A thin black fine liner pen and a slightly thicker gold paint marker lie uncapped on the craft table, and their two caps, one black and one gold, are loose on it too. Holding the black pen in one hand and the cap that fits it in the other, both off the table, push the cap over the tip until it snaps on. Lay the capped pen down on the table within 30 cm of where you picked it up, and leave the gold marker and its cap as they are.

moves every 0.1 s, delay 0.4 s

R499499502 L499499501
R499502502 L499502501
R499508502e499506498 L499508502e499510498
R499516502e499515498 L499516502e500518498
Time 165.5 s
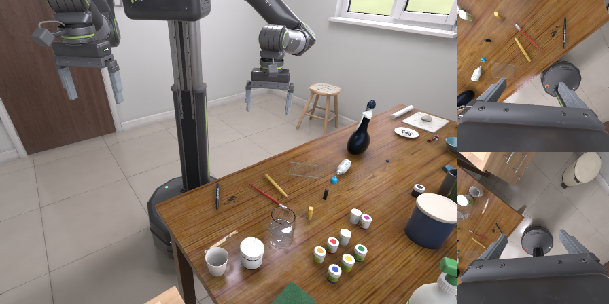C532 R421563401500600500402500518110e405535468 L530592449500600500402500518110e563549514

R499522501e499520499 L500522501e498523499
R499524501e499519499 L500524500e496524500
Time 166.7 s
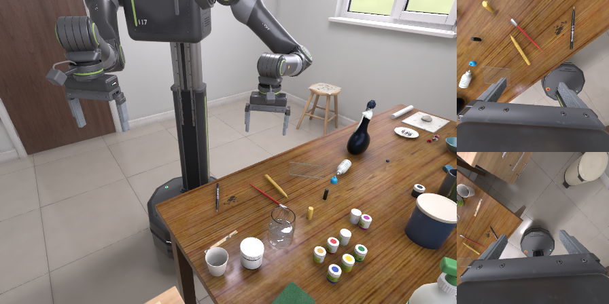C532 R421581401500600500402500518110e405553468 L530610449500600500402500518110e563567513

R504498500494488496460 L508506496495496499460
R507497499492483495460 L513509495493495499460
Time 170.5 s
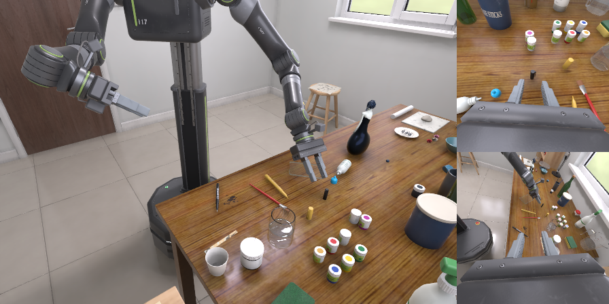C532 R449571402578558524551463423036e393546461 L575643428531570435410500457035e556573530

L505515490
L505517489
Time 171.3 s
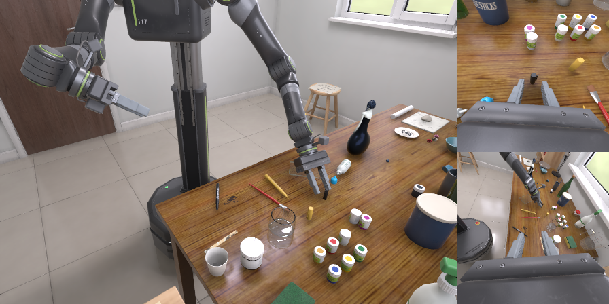C532 R449571402578558523551463423036e393546461 L579653421531569435410500457035e551578520

L499499501
hold
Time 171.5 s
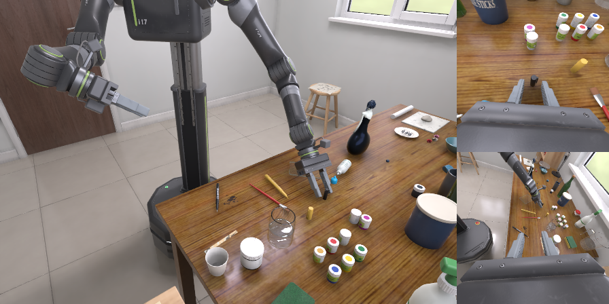C532 R449571402578558523551463423036e393546461 L579654420531569435410500457035e551578519

L499499501500500500464
hold
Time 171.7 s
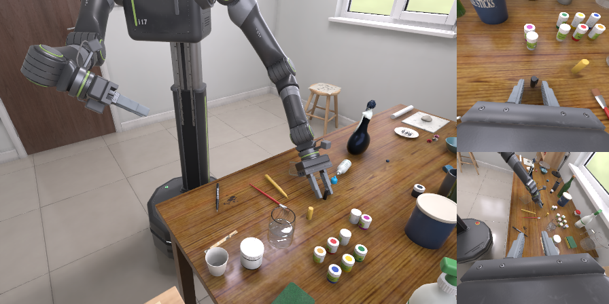C532 R449571402578558523551463423036e393546461 L580654420531570435410500457035e550578518

hold
hold
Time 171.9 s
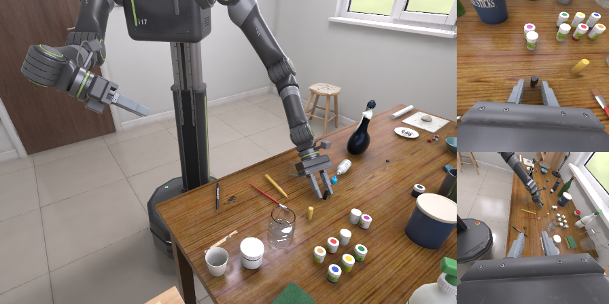C532 R449571402578558524551463423036e393546461 L580654420531570435410500457035e550579518

hold
hold
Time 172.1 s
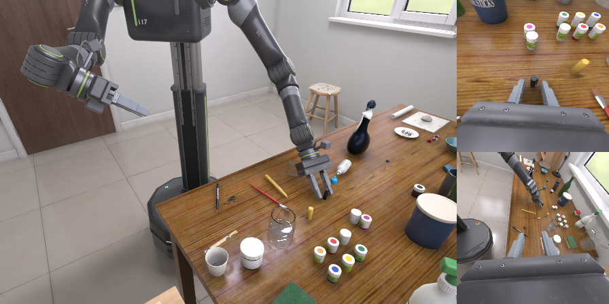C532 R449571402578558524551463423036e393546461 L580654420531570435410500457035e550579518

R500500503 L499496501
R503502503 L499487501
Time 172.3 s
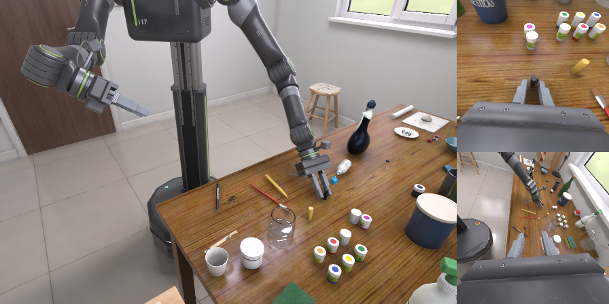C532 R449571402578558524551463423036e393546461 L580654420531570435410500457016e550579518

R506504504 L497476501500501500500
R510507505 L488467500500505499500
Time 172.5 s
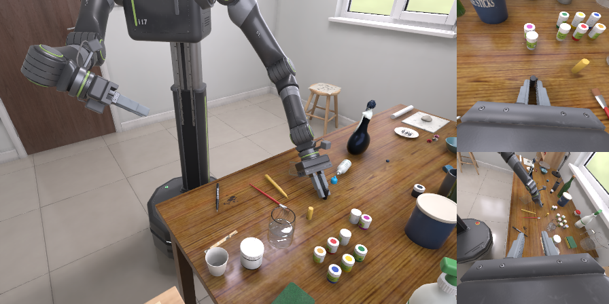C532 R449571402578558524551463423036e393546461 L580654420531570435410500457013e550579518

R512509506500500501500 L477462498500509497500
R513510506 L465466496500513496500
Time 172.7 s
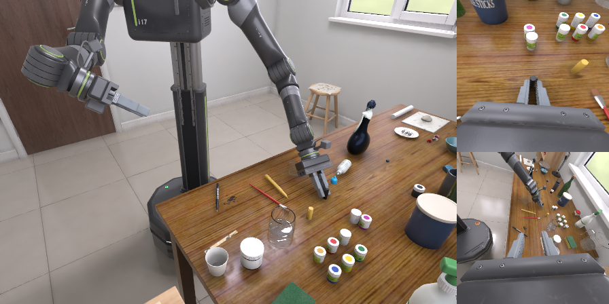C532 R450572402578558523551463423036e394547462 L580652420531570435410500457013e551578519

R514511506 L456473494500516495500
R513510506 L452476494500517495500
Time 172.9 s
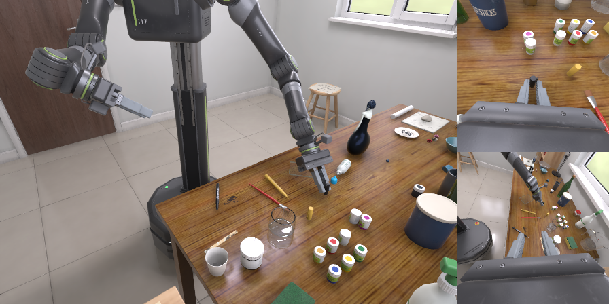C532 R451573402578558523551463423036e394547462 L579647420530570435409500458013e553577520

R511509505 L451478495500518495500
R510507505 L451478495500518495500
